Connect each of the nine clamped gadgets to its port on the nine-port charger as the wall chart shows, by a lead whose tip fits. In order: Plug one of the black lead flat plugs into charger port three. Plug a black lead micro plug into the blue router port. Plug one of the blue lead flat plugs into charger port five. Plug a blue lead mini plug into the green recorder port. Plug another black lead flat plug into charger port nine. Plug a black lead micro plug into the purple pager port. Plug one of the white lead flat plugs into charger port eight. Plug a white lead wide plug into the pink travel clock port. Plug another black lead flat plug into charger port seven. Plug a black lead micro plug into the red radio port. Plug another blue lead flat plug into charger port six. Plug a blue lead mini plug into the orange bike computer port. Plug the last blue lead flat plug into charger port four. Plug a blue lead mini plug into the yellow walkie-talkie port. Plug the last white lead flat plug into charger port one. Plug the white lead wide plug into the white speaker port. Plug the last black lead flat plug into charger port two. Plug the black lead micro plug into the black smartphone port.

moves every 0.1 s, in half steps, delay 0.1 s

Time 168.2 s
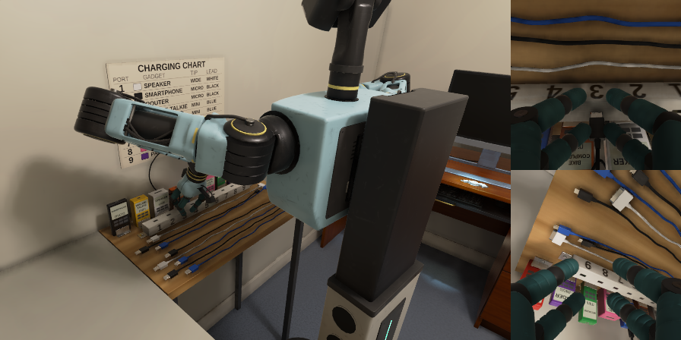C524 R523614507459591504489500401029t519477631i519523631m481518631r481482631e619546514 L452636462467592524434496425017t519517631i519484631m481488630r481515631e432546395

hold
hold
L499508498
L499512498
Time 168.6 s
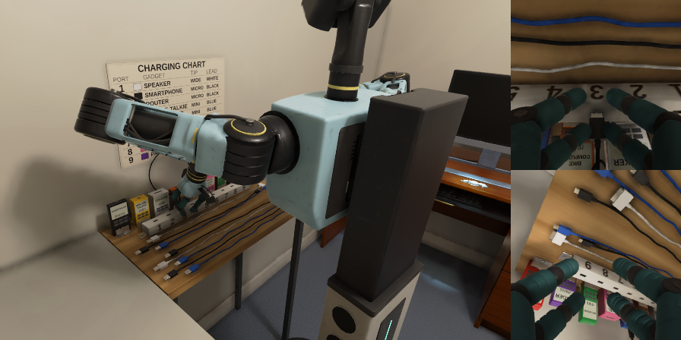C524 R523614507459591504489500401029t519477631i519523631m481518631r481482631e619546514 L452636462467592524434496425017t519517631i519484631m481488630r481515631e433547395

L499514498
L498514499e499518502
L498510499
hold
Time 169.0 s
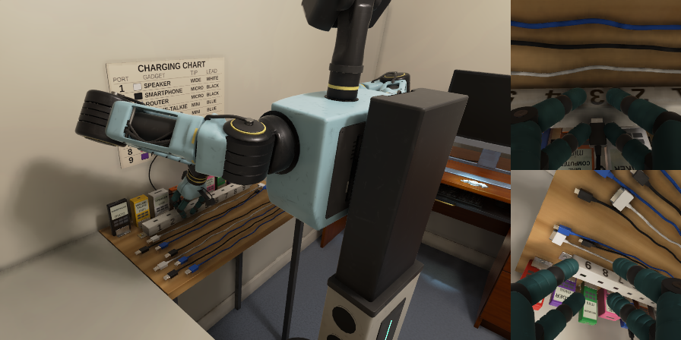C524 R523614507459591504489500401029t519477631i519523631m481518631r481482631e619546514 L451638462468592523434496425017t519517631i519484631m481488630r481515631e432548395

hold
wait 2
Lm500491500r500508500
Lm500493498r500509499
Lm500493498
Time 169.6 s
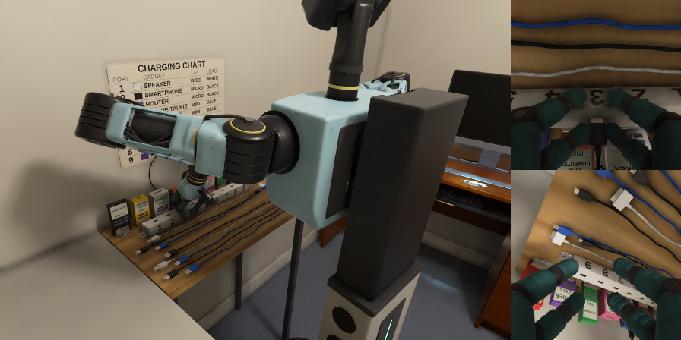C524 R523614507459591504489500401029t519477631i519523631m481518631r481482631e619546514 L451638462467592524434496425017t519517631i519484631m481488630r481516631e432549395

Lm500493500r500505500
R501498498 Lm500497502r500499501
Lm500499502r500497501
Lm500501502
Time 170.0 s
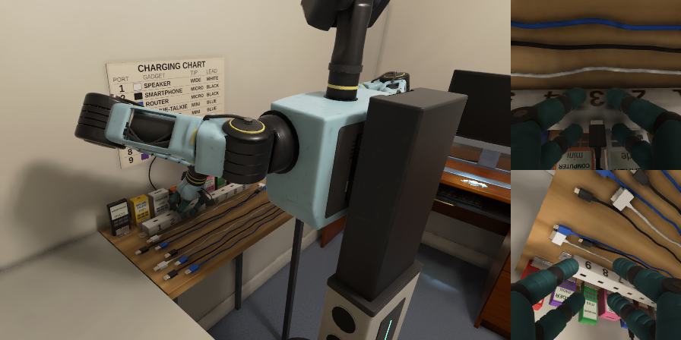C524 R523614507459591504489500401029t519477631i519523631m481518631r481482631e619546514 L451639462468592523434496425017t519517631i519484631m481479629r481523631e432549395

hold
hold
Lr500499500
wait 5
L499500498
hold
hold
hold
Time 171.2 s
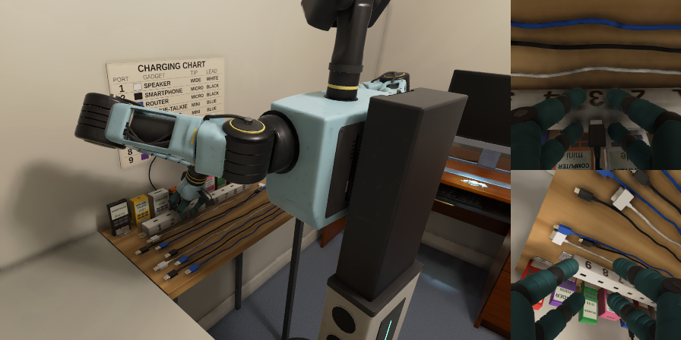C524 R523614507459591504489500401029t519477631i519523631m481518631r481482631e619546514 L451639462468592523434496425017t519517631i519484631m481480631r481520631e432549395

L499474498505500497500
L497452497507502496500
L497454497507502496500
hold
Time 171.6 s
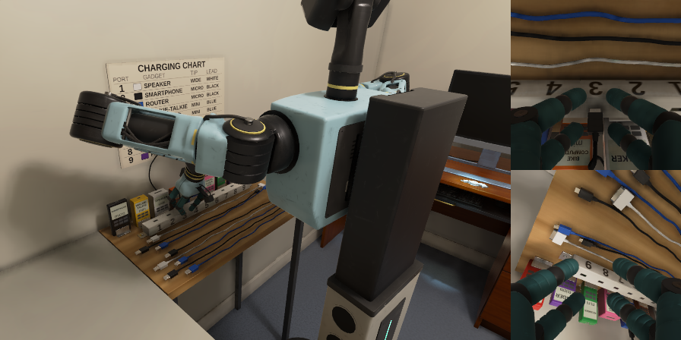C524 R523614507459591504489500401029t519477631i519523631m481518631r481482631e619546514 L451634462469592526434499425017t519517631i519484631m481480631r481520631e432548392

hold
hold
hold
Lt500495500i500506500m500505500r500495500
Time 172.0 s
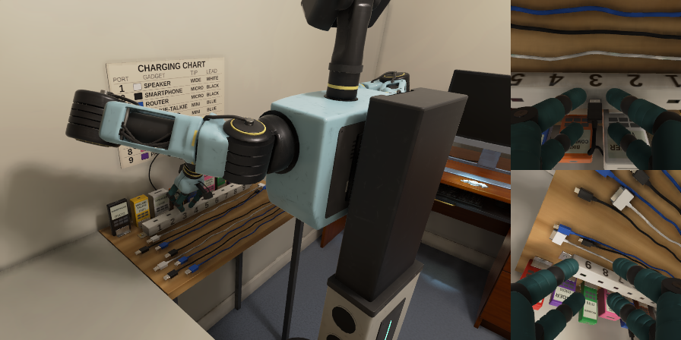C524 R523614507459591504489500401029t519477631i519523631m481518631r481482631e619546514 L451632462470592527434500425017t519517631i519484631m481480631r481520631e431546390

hold
Lt500495500m500505500r500494500
L501498498t500497500m500505500r500494500
Lm500505500r500495500
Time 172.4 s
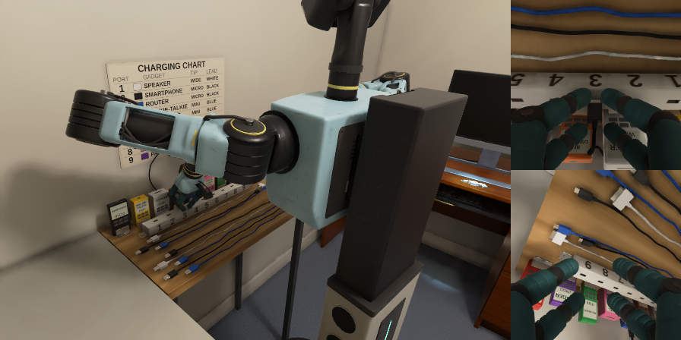C524 R523614507459591504489500401029t519477631i519523631m481518631r481482631e619546514 L451632462470592527434500425006t519512631i519489631m481485631r481515631e431546390

Lt500498499i500503499m500503499r500497499
Lt500499500i500500499m500503500r500498500
Li500499500
L501500498t500501500i500499500
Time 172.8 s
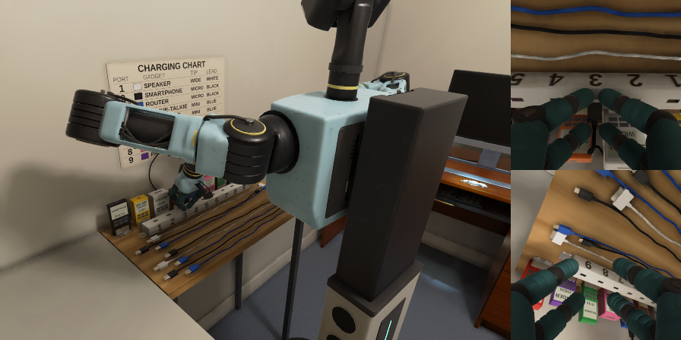C524 R523614507459591504489500401029t519477631i519523631m481518631r481482631e619546514 L451632462470592527434500425003t519510631i519491631m481489631r481511631e431546390

L501506498
L501514498
L501522498
L501524496
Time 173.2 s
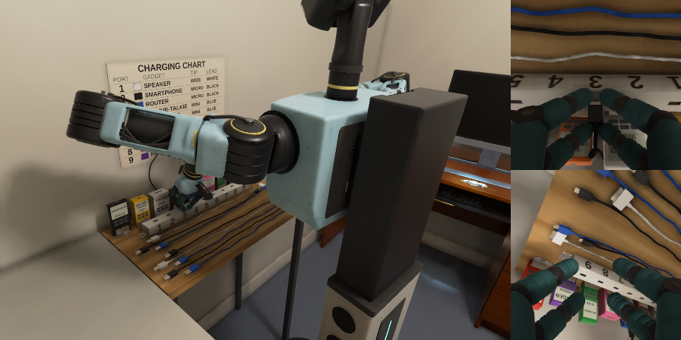C524 R523614507459591504489500401029t519477631i519523631m481518631r481482631e619546514 L451633462470591527434500425005t519511631i519490631m481490631r481510631e431547390

L501524496
L499518496
L499504498m500499501
L499496498
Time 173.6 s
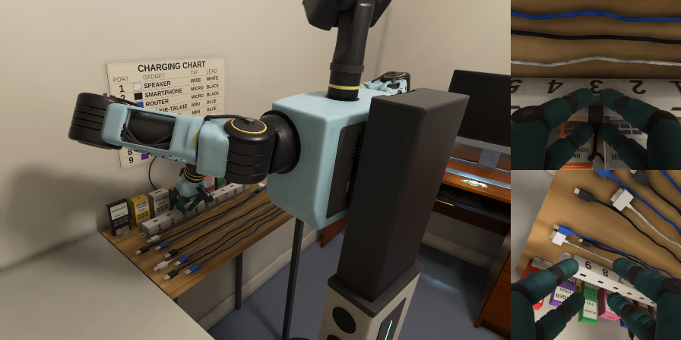C524 R523614507459591504489500401029t519477631i519523631m481518631r481482631e619546514 L451635462469591528434500425005t519511631i519490631m481490630r481510631e431548391

L499496498
hold
hold
Lt500510500i500491500m500491500r500509500
Lt500512500m500493498r500507498
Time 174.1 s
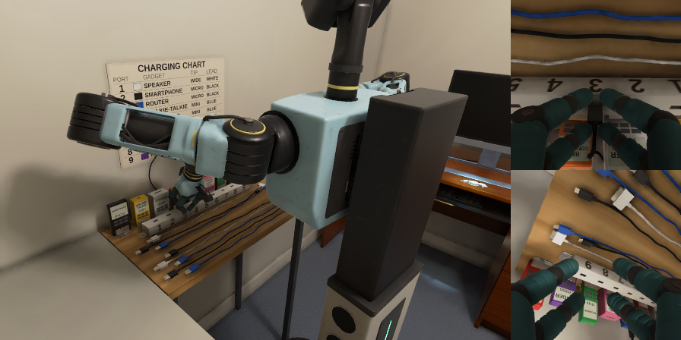C524 R523614507459591504489500401029t519477631i519523631m481518631r481482631e619546514 L451634462470591527434500425005t519511631i519490631m481489631r481510631e431548390

Li500490500m500493498r500507498
Li500493500m500491499r500509500
Lm500494501r500506501
hold
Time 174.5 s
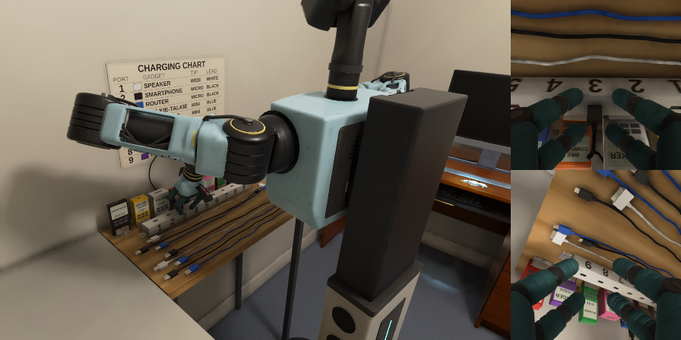C524 R523614507459591504489500401029t519477631i519523631m481518631r481482631e619546514 L451634462470592527434500425026t519522631i519480631m481481630r481518630e431548390

Lm500499501
hold
hold
L506466495t500496500i500505500m500505500r500495500
L509436490498502499500e501464482
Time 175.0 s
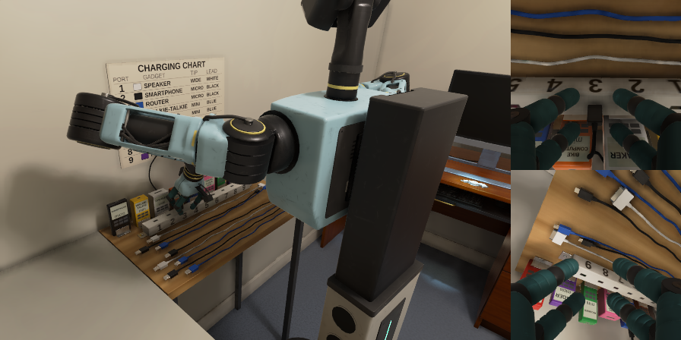C524 R523614507459591504489500401029t519477631i519523631m481518631r481482631e619546514 L451634462470592527434500425029t519523631i519478631m481477631r481522631e431548390

L510422486487510501500t500496500m500505500
L508432486475518499500i500503499m500504499r500497499
L508442488465524498500t500491497i500514495m500514495r500486495
L507446490463526498500t500497500i500505499m500505499r500495499
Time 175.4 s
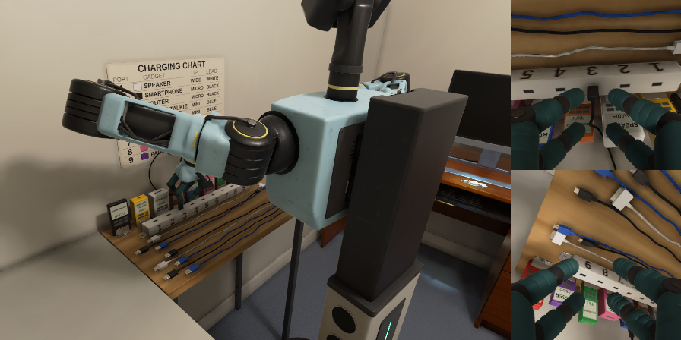C524 R523614507459591504489500401029t519477631i519523631m481518631r481482631e619546514 L452622460472594521429494430019t519518631i519483631m481483631r481517631e432541388

L510448488461526497500t500492497i500513495m500513495r500487495
L511450484461526497500t500503502i500494503m500494503r500506503
L509456476461526497500
L503466468461526497500
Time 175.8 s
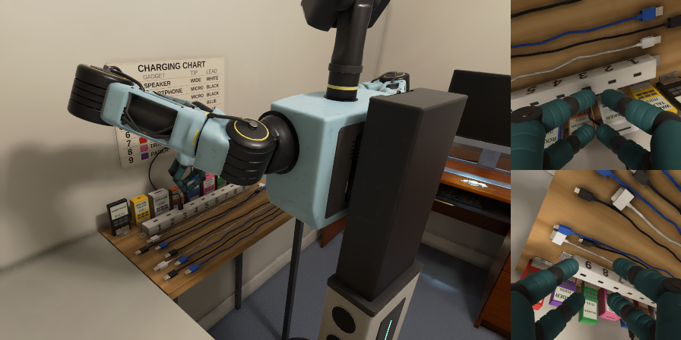C524 R523614507459591504489500401029t519477631i519523631m481518631r481482631e619546514 L454613458475597504419481445007t519513630i519490629m481490629r481510629e434536391

L497480460461526497500
L492494456461528497500m500498500
L488504455461528497500i500499500r500501500e505496518
L486512456461526497500
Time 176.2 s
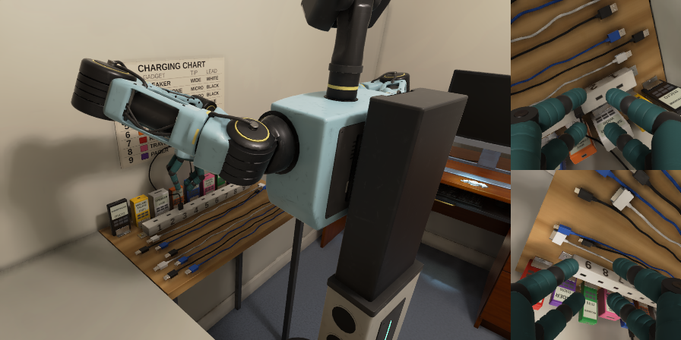C524 R523614507459591504489500401029t519477631i519523631m481518631r481482631e619546514 L453610451476596486411472464016t519516631i519484631m481484631r481516631e435534393

L485516458461526499500
L486518461461526499500
L486520463461526497500
L485520465463526498500
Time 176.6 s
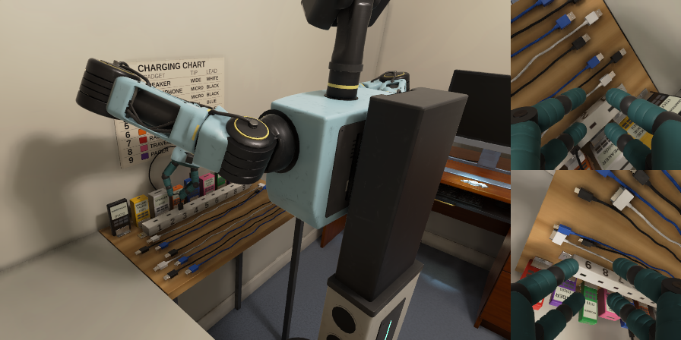C524 R523614507459591504489500401029t519477631i519523631m481518631r481482631e619546514 L450613443473591468406467486016t519516631i519483631m481483631r481516631e435534396

L483522466463528498500
L483524466463528500500
L485526466463526500500
L487526467463526498500
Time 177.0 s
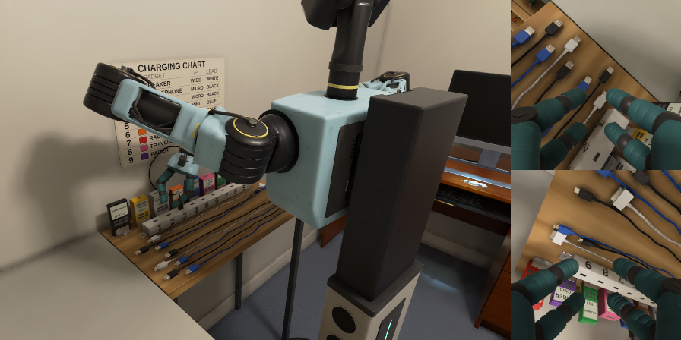C524 R523614507459591504489500401029t519477631i519523631m481518631r481482631e619546514 L447617437468582453406468509017t519516631i519483631m481483631r481516631e436536400

L488528469463526498500
L488530469463528498500
L489532472463526498500e517522542
L489534474463526498500
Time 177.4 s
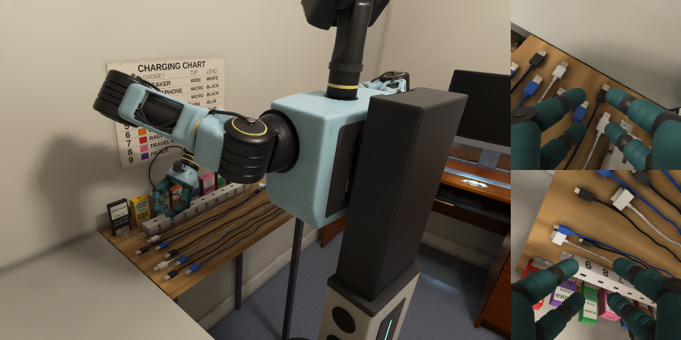C524 R523614507459591504489500401029t519477631i519523631m481518631r481482631e619546514 L445622432460570441408474531017t519516631i519483631m481483631r481516631e438540406

L492536479463526498500
L495538482463528498500
L499542487463528498500
L500544492463528498500
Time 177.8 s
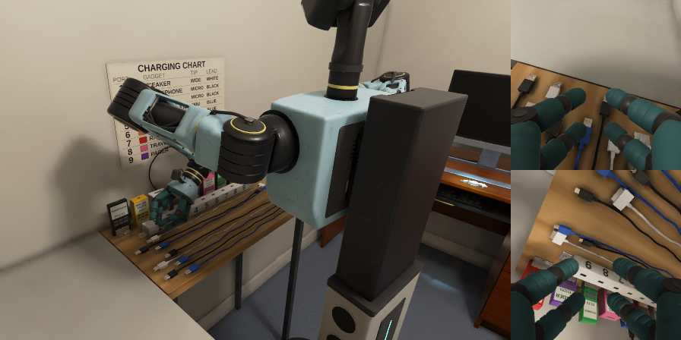C524 R523614507459591504489500401029t519477631i519523631m481518631r481482631e619546514 L443628428451557434415485550017t519516631i519483631m481483631r481516631e441545413

L506546500465526498500
L509544505467524499500
L508530507478518498500
hold
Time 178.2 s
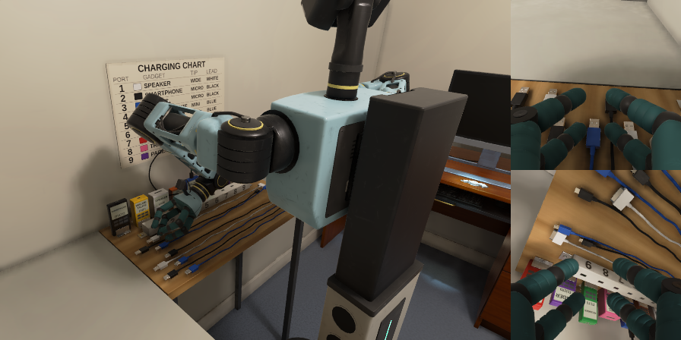C524 R523614507459591504489500401029t519477631i519523631m481518631r481482631e619546514 L443636429441542431423498564017t519516631i519483631m481483631r481516631e447555422

hold
hold
hold
hold
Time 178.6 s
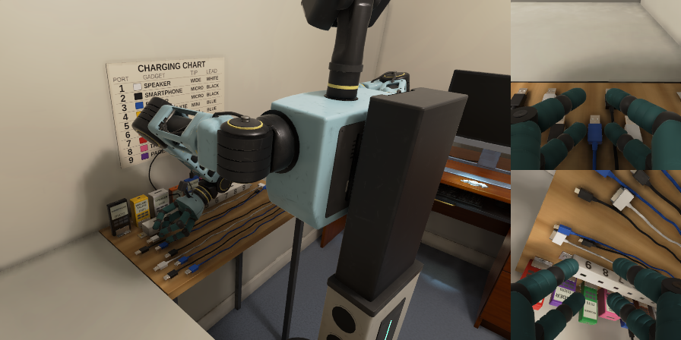C524 R523614507459591504489500401029t519477631i519523631m481518631r481482631e619546514 L444636429440541431425501566017t519516631i519483631m481483631r481516631e449557424

L499500498
R499500498
L497500495
hold
L499500498
hold
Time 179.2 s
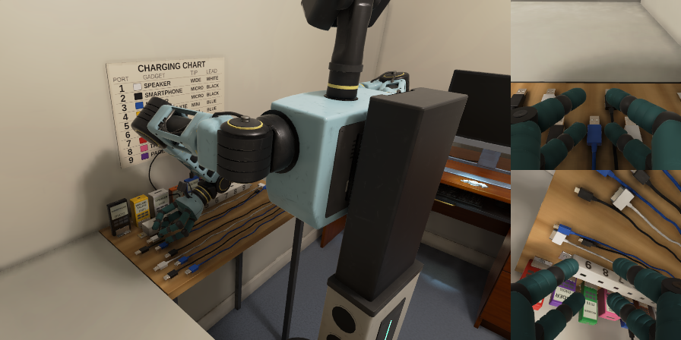C524 R522614507459591504489500401029t519477631i519523631m481518631r481482631e619546514 L443637429440541431425500566017t519516631i519483631m481483631r481516631e448557424

hold
L501512496499500502500
L502524494
L502532494
L501530496
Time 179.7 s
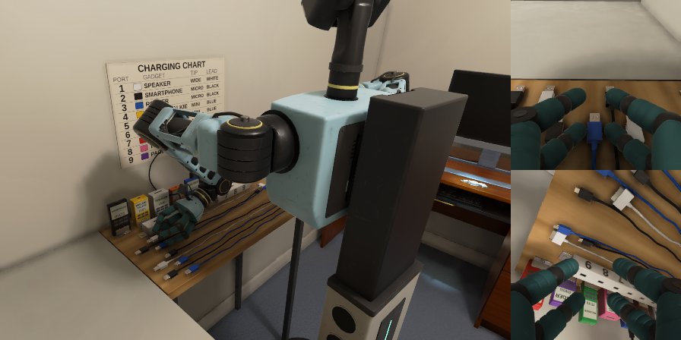C524 R523614507459591504489500401029t519477631i519523631m481518631r481482631e619546514 L443639429440540431425500566017t519516631i519483631m481483631r481516631e449559424

L501520496
hold
hold
hold
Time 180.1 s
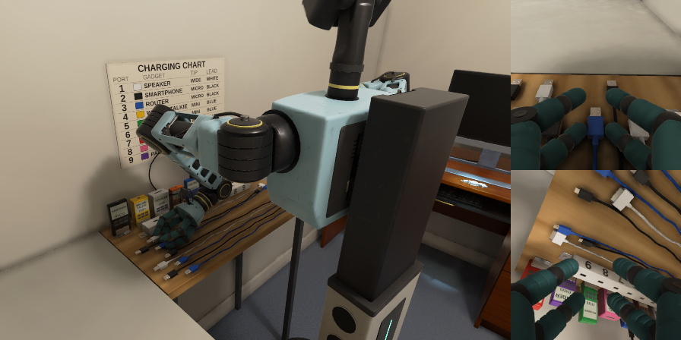C524 R523614507459591504489500401029t519477631i519523631m481518631r481482631e618546514 L444642428439540431425499566017t519516631i519483631m481484631r481517631e450562425

Lr500492500
R499498498 Lm500501501r500484494
Lm500516494
Lm500517493r500485494
Lm500516493r500487495
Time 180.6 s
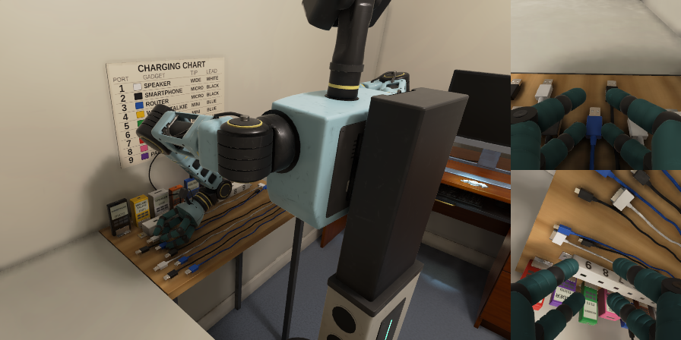C524 R523614507459591504489500401029t519477631i519523631m481518631r481482631e618546514 L444642429439540431425499566017t519516631i519483631m481485631r481513630e450562425

Lm499513495
Lm499512495r500486494
Lm499512495
Lm499512495
Lm499512495
Lm499511496
Lm499511496
hold
Rt500501500i500499500m500504500r500496500 L501500498
L505474504
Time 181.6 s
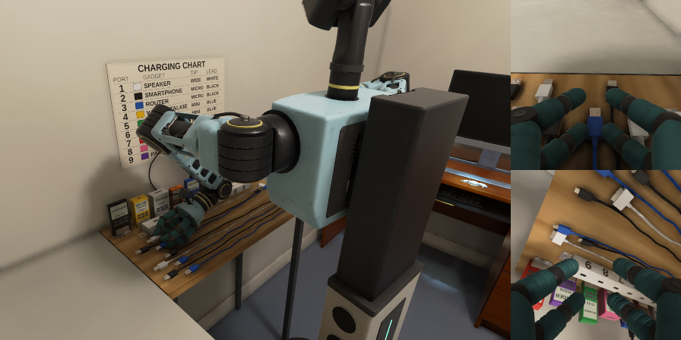C524 R523614507459591504489500401029t519477631i519523631m481518631r481482631e618546514 L444642429439540431425499566017t519516631i519483631m481486630r481513630e450562425

Rr500497500 L511440512501502498500e496456501
Re502502501 L521406523504506499500e496430501
L530388532509510498500e500416500
R501498496 L536382540511512497500e512404503
